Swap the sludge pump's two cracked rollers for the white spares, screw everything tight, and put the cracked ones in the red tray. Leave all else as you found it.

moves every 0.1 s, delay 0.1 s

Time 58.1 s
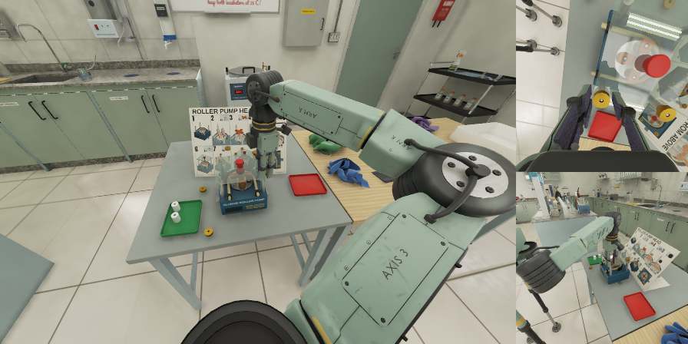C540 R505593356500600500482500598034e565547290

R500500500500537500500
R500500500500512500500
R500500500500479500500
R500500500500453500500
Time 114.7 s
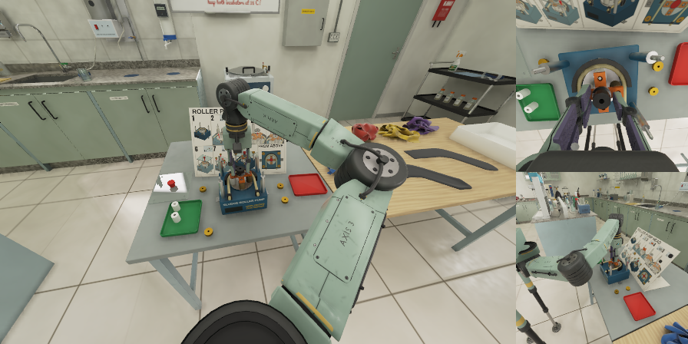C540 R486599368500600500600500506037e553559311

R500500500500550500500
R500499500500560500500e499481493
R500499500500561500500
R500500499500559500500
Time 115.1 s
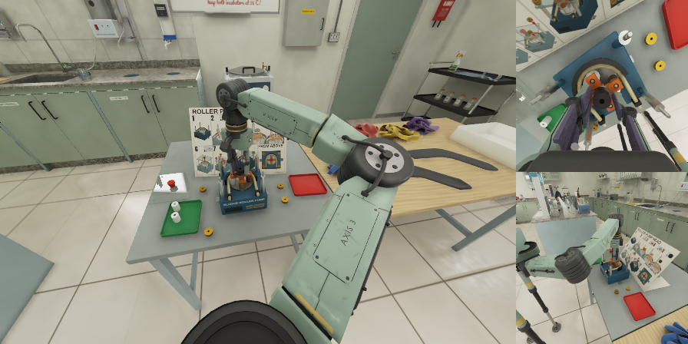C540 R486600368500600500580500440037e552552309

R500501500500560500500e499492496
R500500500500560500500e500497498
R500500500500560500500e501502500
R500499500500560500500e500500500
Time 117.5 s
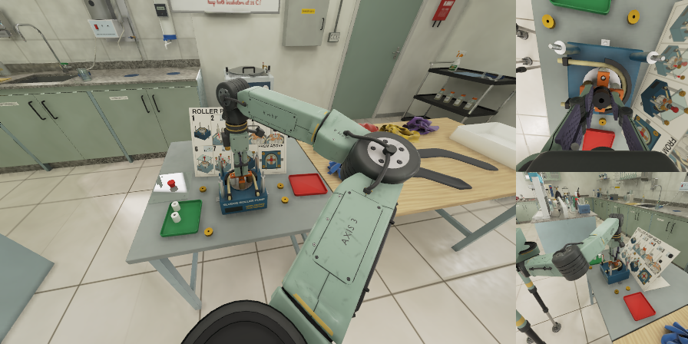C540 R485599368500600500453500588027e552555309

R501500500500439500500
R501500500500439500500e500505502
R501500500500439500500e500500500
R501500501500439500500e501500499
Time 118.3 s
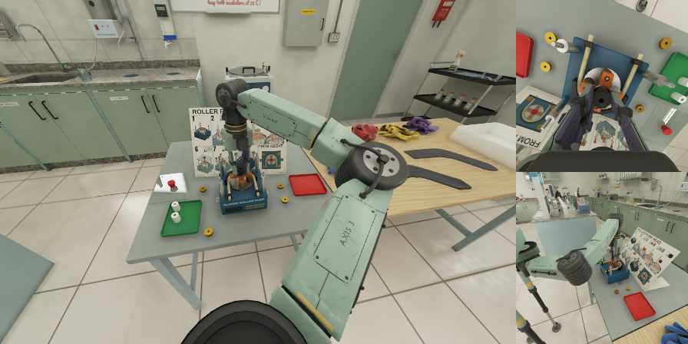C540 R485599368500600500424500434027e553559311

R501500501500439500500e500501500
R501500501499439500500e500498499
R501500502499440500500
R500500502499439500500e500497499
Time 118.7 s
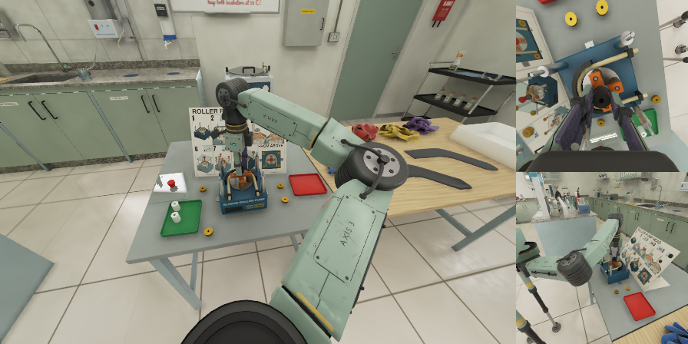C540 R485599367500600500505500400027e553559311

R500500502500440500500e500497499
R500500501500439500500e500502501
R500500501500439500500e499498500
R500500501500440500500
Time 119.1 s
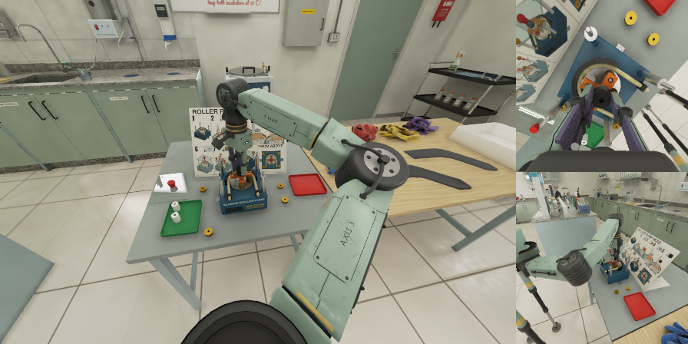C540 R486599367500600500581500442027e553558311

R500500501500444500500e499501501
R500500501499462500500e499493498
R500500501500488500510
R499500501500520500509e499488496
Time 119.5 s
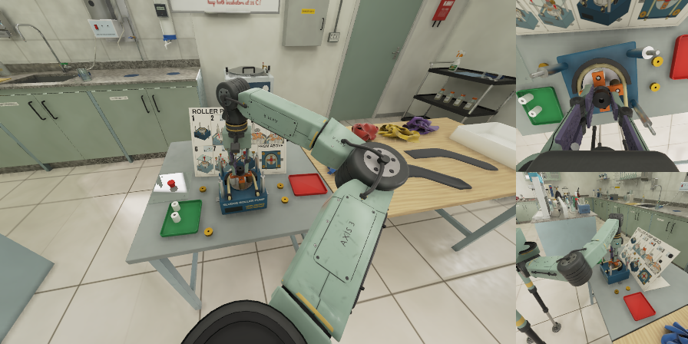C540 R486599368500600500600500504027e553557310

R500500501500547500500
R500499500500559500500
R500500499500562500500
R500500500500561500500e499491496
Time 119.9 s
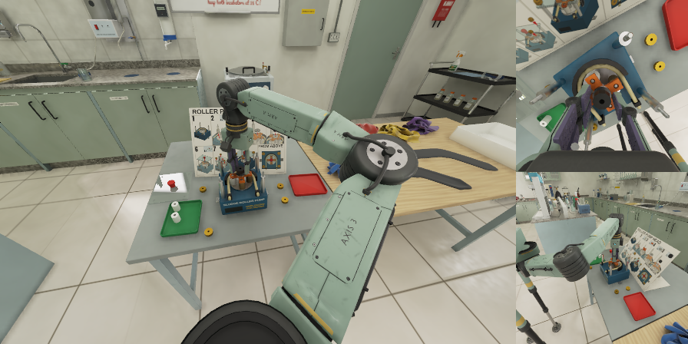C540 R485599368500600500581500441036e552551308

R500500500500561500500e499495498
R500500500500561500500e500501500
R500500500500561500500e500500500
R500500500500561500500e501503501
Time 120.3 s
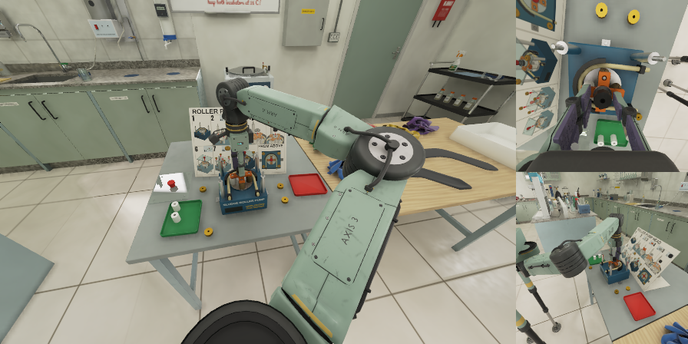C540 R485599368500600500504500400036e552549308

R500500500500561500500e500499500
R500500500500560500500e500498499
R500500500500561500500e500499499
R500500500500561500500e500501500
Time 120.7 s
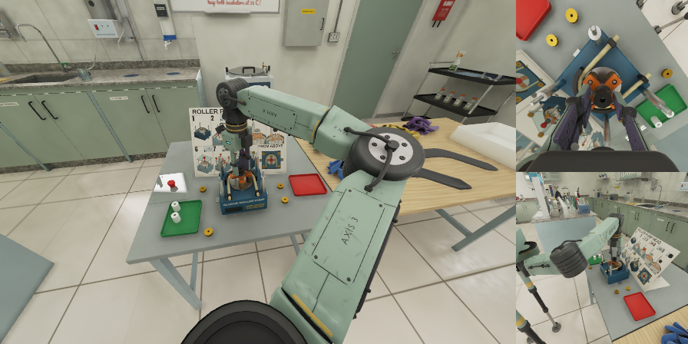C540 R485599368500600500425500434036e552549307

R500500500500561500500e500501501
R500500500500561500500e500501501
R500500499500561500500e500501501
R500500500500561500500e499497499
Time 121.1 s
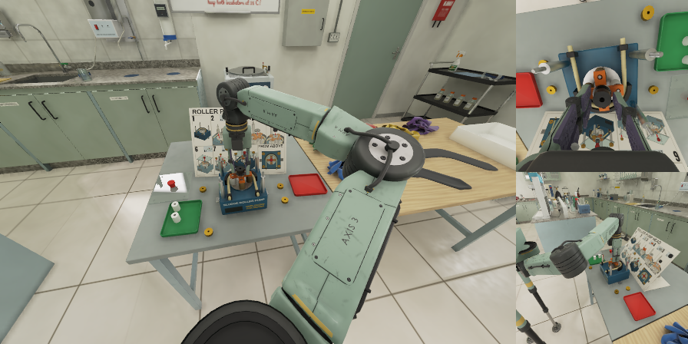C540 R485599368500600500402500518036e552550307

R500500500500561500500e500500500
R500500500500559500500e499499500
R500500500499560500500e500502501
R501500500499562499500e499497499
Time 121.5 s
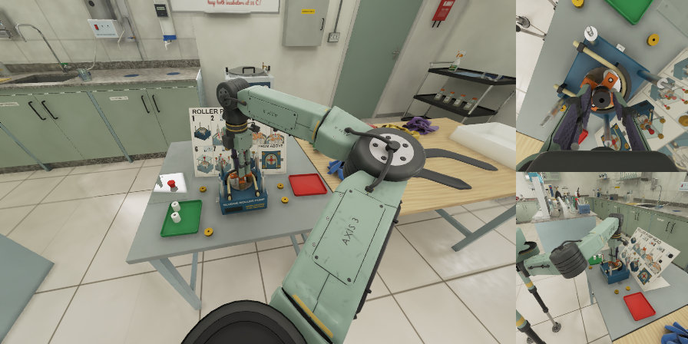C540 R485599368500600500452500588036e552549307

R500500500500558499484
R500500500500537500500
R500500500500516500500
R500500500500504500500
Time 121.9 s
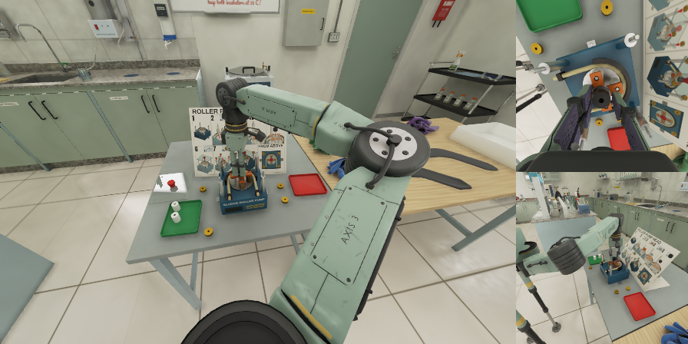C540 R485599368500600500516500599031e551546306

hold
hold
hold
R500500500500500500490
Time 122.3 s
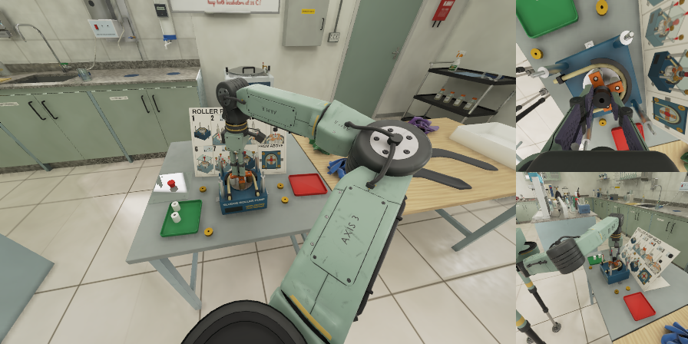C540 R485599368500600500520500598028e551546306

hold
hold
R500500500500475500500
R500500500500450500500
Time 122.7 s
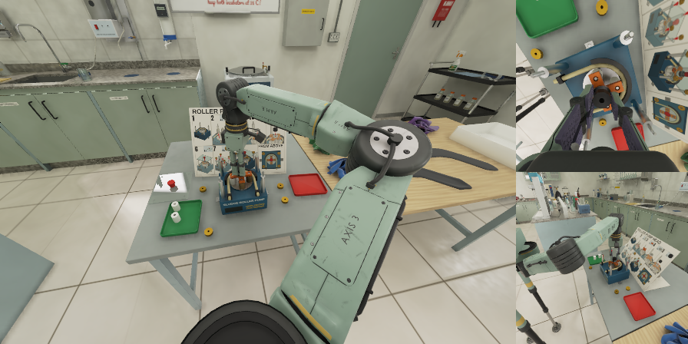C540 R485599368500600500520500598027e551546306

R500500500500440500500
R500500500500440501500
R500500501500439501500e503521508
R500500501500439500500
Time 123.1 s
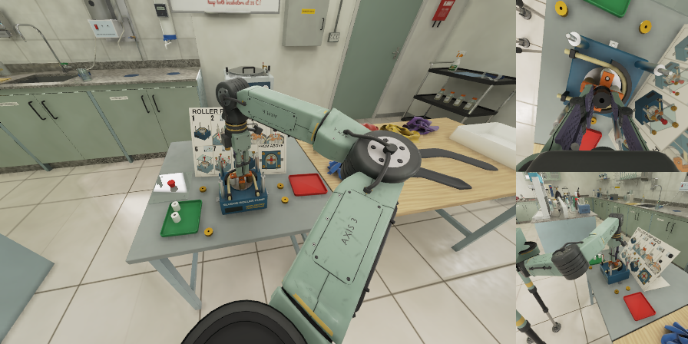C540 R485599368500600500444500583027e552552309

R500500500500440500500
R500500500500438501500e501505501
R500500501500439501500
R501500501500440501500e501502500
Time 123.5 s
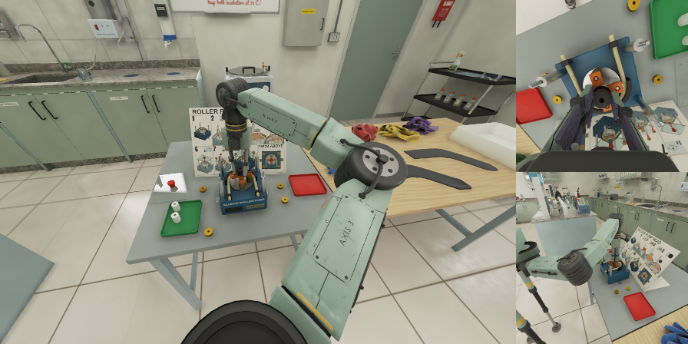C540 R485599368500600500400500496027e552559311

R501500501500439501500e501497498
R501500501500440501500
R500500501500439501500e500499499
R500500501500439501500e500498499
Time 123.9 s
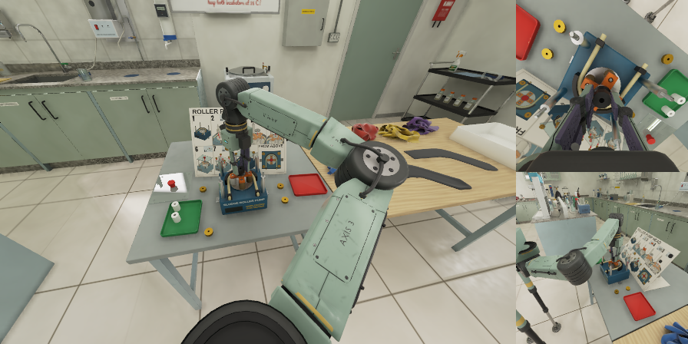C540 R485599368500600500441500419027e553558311

R501500501500439500500
R501500501500439500500e501499499
R501500501500439501500
R500500501500440500500e500497499
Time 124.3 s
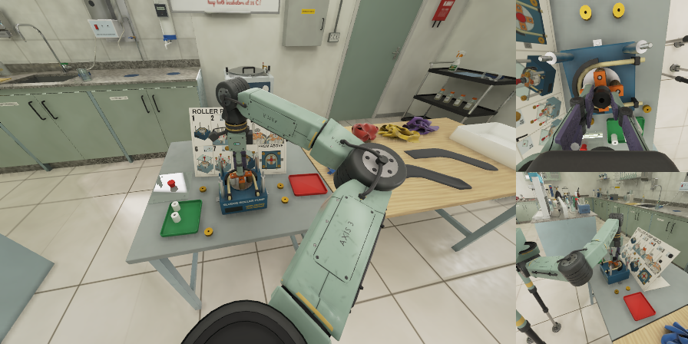C540 R485599368500600500527500404027e553559311

R500500501500440500500e499496499
R500500501500439500500
R500500501500439500500e500498499
R500500501500444500500
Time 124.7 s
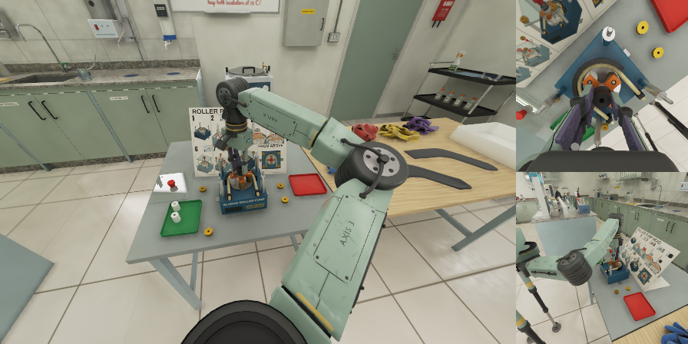C540 R485599368500600500592500461027e552558311

R500498501500463500500
R500496501500484500500
Re500495498
R500498500
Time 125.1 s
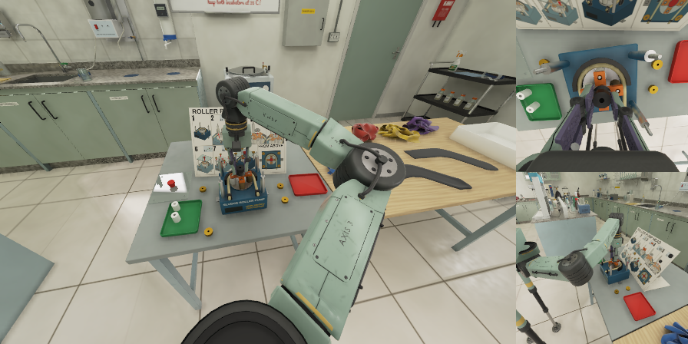C540 R485598368500600500600500506027e552558311

hold
hold
R501490500
R503481498
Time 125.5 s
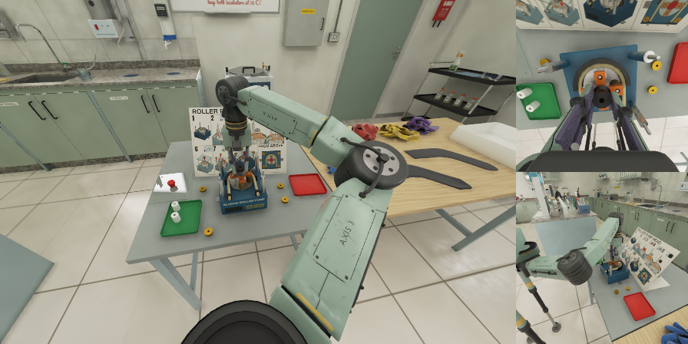C540 R486597368500600500600500506027e552557311

R513474491
R525473483500500500500
R537477475
R545484470e532496463
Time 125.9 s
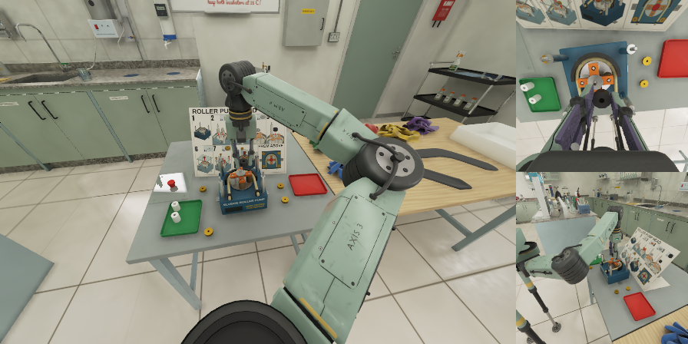C540 R493587363500600501600500506027e558553303

R548496467e534492453
R547510467e534498450
R541527472499503500500
R535540476499507500500e527520463
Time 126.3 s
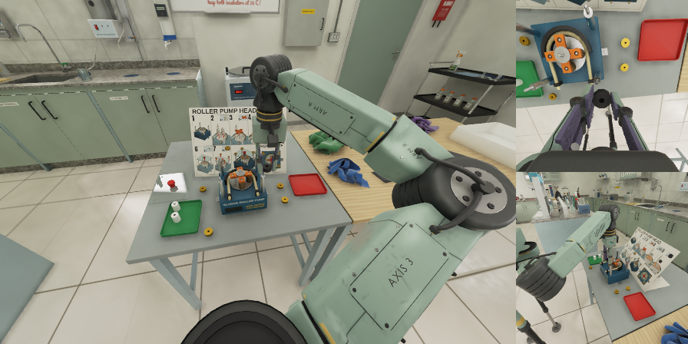C540 R512587349500600501600500505027e573554283

R527550482499510500500e520510464
R519553487499512500500e514508471
R513556491500513500500e511516482
R508556494500512500500
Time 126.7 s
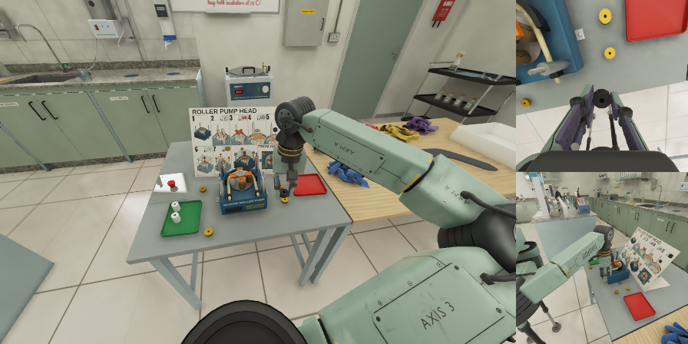C540 R523609342500600500599500489027e580560271

R504549496500510500500
R502538498500508500500
R501526499
R500518500500501500516
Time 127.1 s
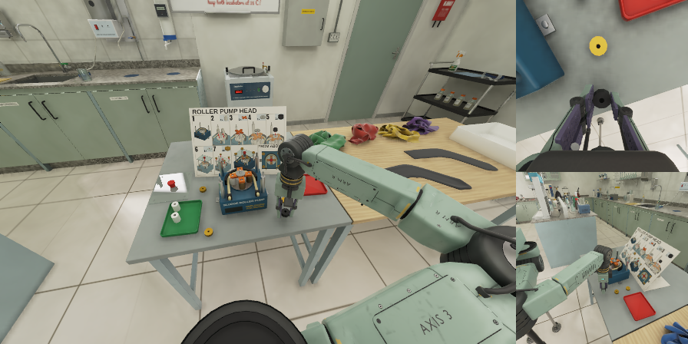C540 R525628340500600499597500476027e582568270

R500509500
hold
R500500500
hold
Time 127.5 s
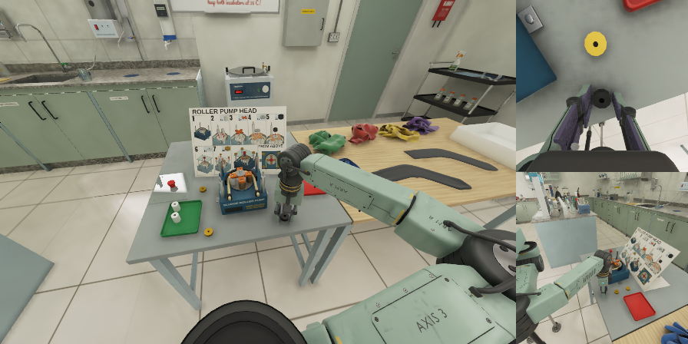C540 R525632340500600499597500476038e582569270

hold
hold
hold
R500489500
R500476500500500500504
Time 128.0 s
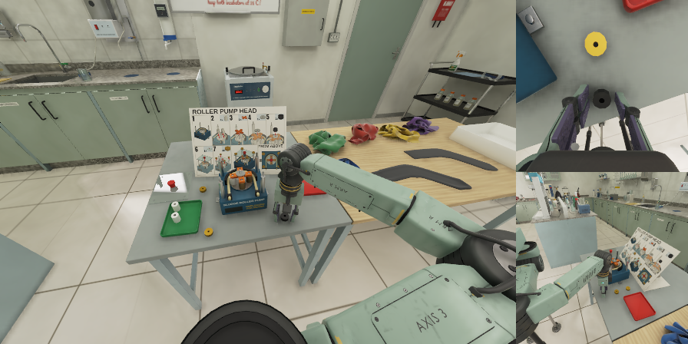C540 R525630340500600499597500476043e582569270

R499461501
R498451502
R494444504500500500500
R491442506
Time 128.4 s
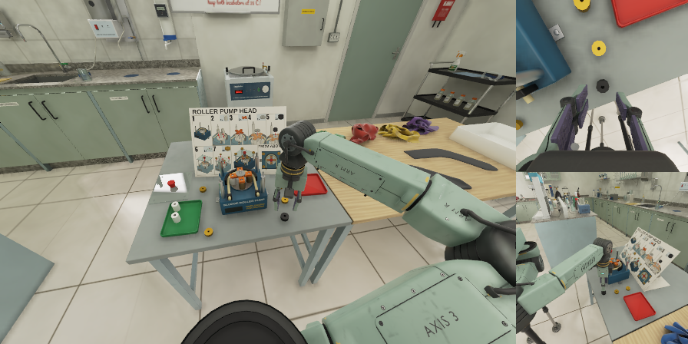C540 R524610341500600500597500476047e579559271

R485444510
R479448515
R470457521e475472528
R463468525
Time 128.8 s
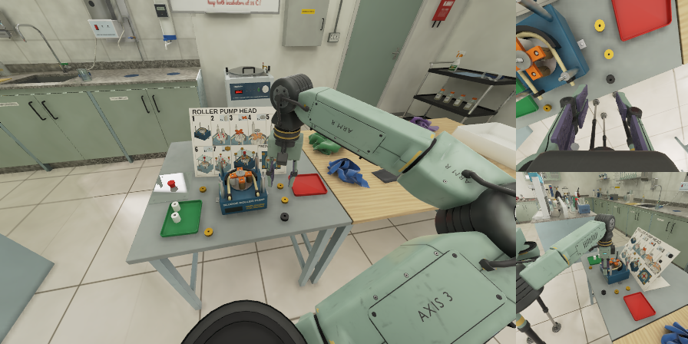C540 R515588347500600500597500476047e571547279

R457484529
R454499532
R455515532
R457526530e474517542
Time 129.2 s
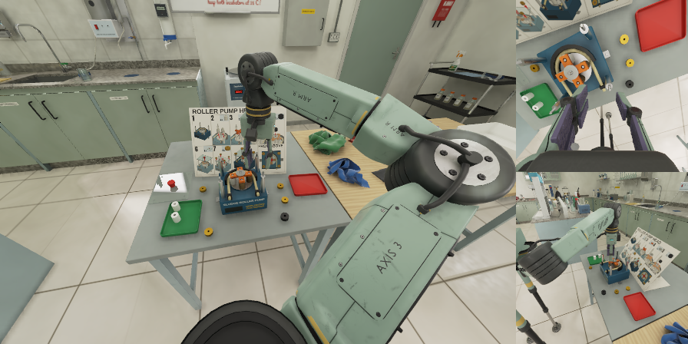C540 R496586360500600499597500476047e558543297

R466532523e482525535
R477533516e489522523
R488527509
R496521503501500500478
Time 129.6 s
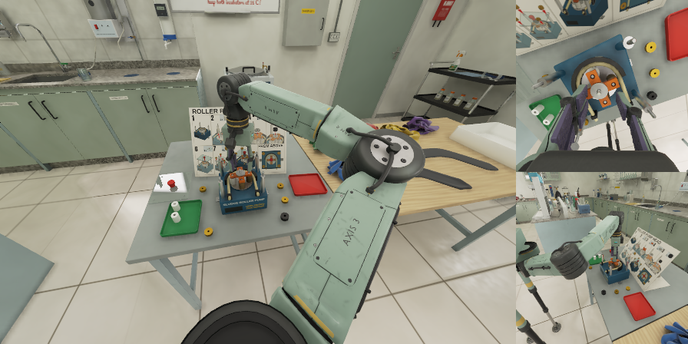C540 R486598368500600499597500476047e552552309

R499512501
R500505500
hold
hold
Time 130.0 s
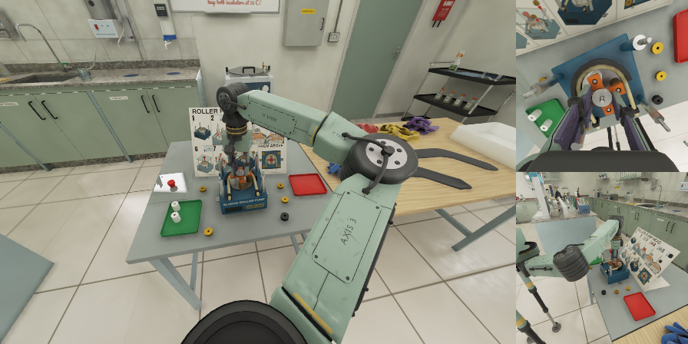C540 R485602368500600500597500476031e552553309

R500491500
R501481499500501500493
R506477498500500500504
R513479496500500500500
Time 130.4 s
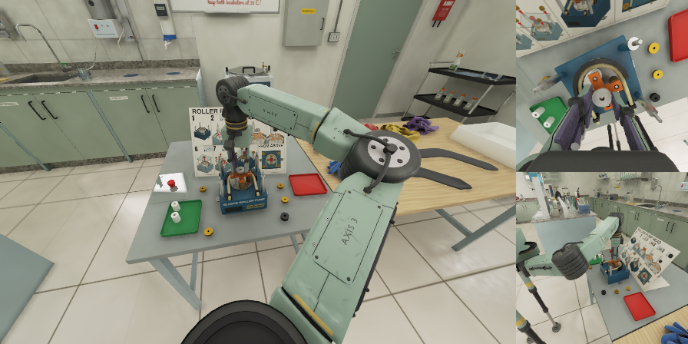C540 R486595368500600500597500475031e552550308

R528479491
R542480486
R552483483
R557489481
